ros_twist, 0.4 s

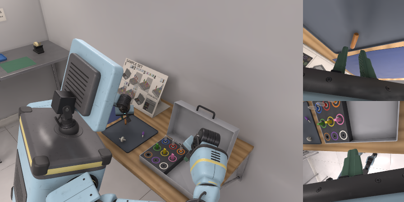R 505 -175 216, -2 45 -89, 28 -85 -44, 0. L 483 419 59, 18 43 -88, -91 41 0, 25. Base. Camera -18 -733 1022, 43 71 -56, 86 -52 0

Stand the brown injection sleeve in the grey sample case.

right_twist: {linear: {x: 0.000, y: 0.000, z: 0.000}, angular: {x: 0.00, y: 0.00, z: 0.00}}
right_gripper: {position: 0.000}
left_twist: {linear: {x: -0.002, y: 0.002, z: -0.010}, angular: {x: 0.02, y: 0.01, z: 0.00}}
left_gripper: {position: 0.025}
cmd_vel: {linear: {x: 0.000, y: 0.000}, angular: {z: 0.000}}
